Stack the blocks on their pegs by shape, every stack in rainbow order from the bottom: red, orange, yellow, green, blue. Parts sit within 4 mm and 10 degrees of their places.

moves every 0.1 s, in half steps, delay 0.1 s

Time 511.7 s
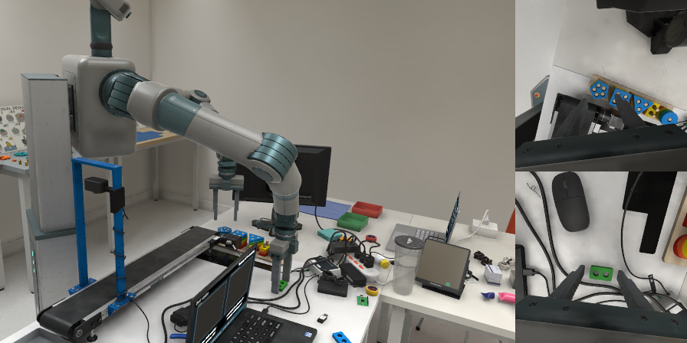C515 R530679562500600500544500590063e512556500 L478653636500600500600500503065e437550701

R497498500500500500460
R499498501500500500490
R499498501500500500490
R499498501500500500490
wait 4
R497478500e503484497
R497456500
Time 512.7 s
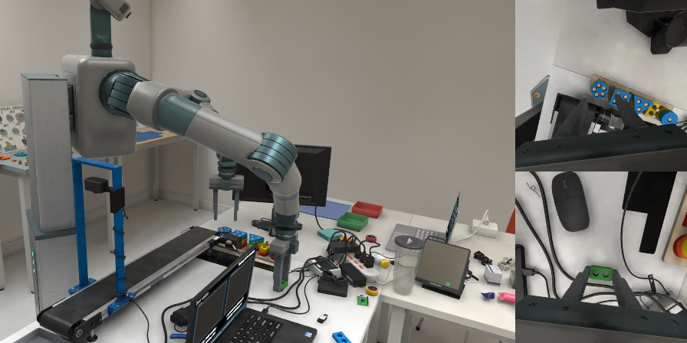C515 R530679562499600500544500590051e512556500 L478653636500600500600500503065e437550701

R497420506500502497500
R494398511
R490386531
R485396552500502500500e514458512
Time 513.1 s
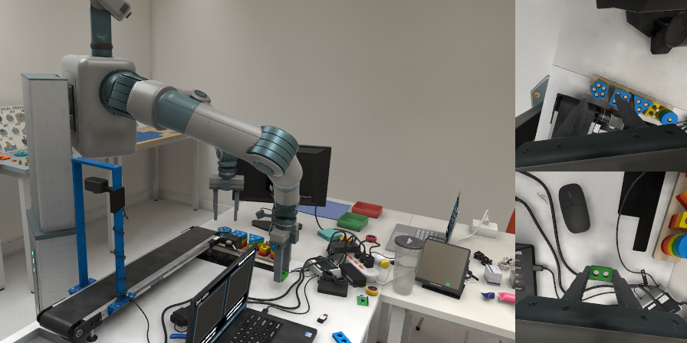C515 R530668562501600500545499589051e512550496 L478653636500600500600500503065e437550701

R480428581
R475460605499504501500
R471484622
R468494630500504500500
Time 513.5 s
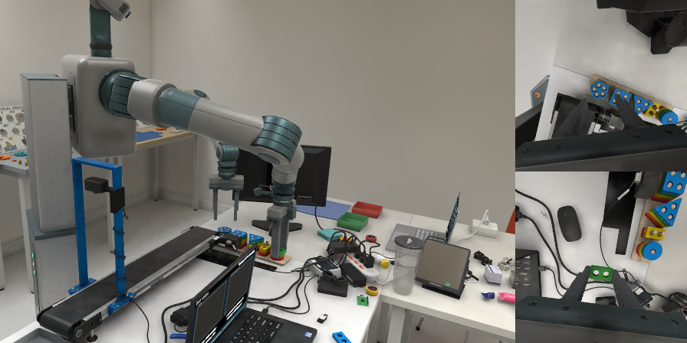C515 R527654574501600500546499589051e515545501 L478653636500600500600500503065e437550701

R466496635501504499500e529522617
R465498633e525518624
R469500629501502499500e518520622
R471508619501502499500e510526614
